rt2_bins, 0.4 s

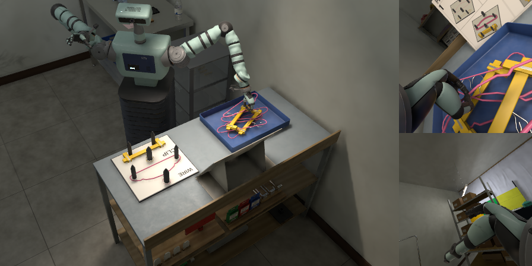R 406 -178 1411, 80 60 -6, 54 -67 51, 81, tips 13 -10 103, 18 89 104, 3 90 105. L 170 663 922, -5 -6 -100, -65 -76 8, 0, tips 15 -31 90, 16 -43 92, 6 -38 53. Base. Camera 1881 590 2349, -71 -9 -69, -14 99 2

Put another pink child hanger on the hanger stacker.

0 128 128 128 128 128 128 0 128 128 128 128 128 128 128 128 128 152 114 136 130 127 126 255 128 128 128 128 128 128 128 128 128 128 128 128
